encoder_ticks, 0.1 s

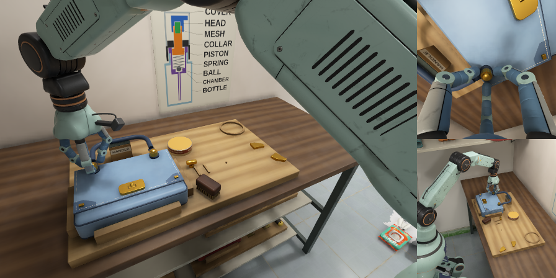R joints -34 41 70 -6 61 -81, 490 338 113, -1 0 -100, -47 88 0, 28, tips 0 -22 146, 19 11 146, -19 11 146. Torso joints 201. Base. Camera 12 278 462, 73 -40 -56, -45 -89 4
1664,2510,2846,1975,2744,1121,28,0,-22,146,19,11,146,-19,11,146,201,0,0,2048

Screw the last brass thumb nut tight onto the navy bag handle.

1663,2510,2845,1973,2745,782,28,0,-21,146,18,10,147,-20,11,146,201,0,0,2048
